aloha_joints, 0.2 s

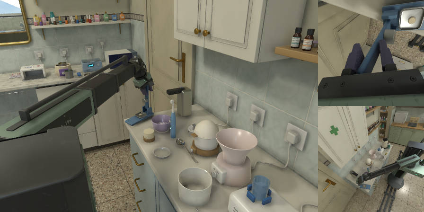R joints 40 173 173 -11 -71 -58, 646 -543 161, 13 -35 -93, -32 87 -37, 32. Torso joints 720. Base. Camera -561 -117 652, 84 -35 -42, -39 -92 -3
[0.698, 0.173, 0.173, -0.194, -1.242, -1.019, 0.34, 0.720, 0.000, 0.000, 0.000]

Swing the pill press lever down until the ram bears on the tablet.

[0.694, 0.171, 0.171, -0.228, -1.198, -1.003, 0.00, 0.720, 0.000, 0.000, 0.000]
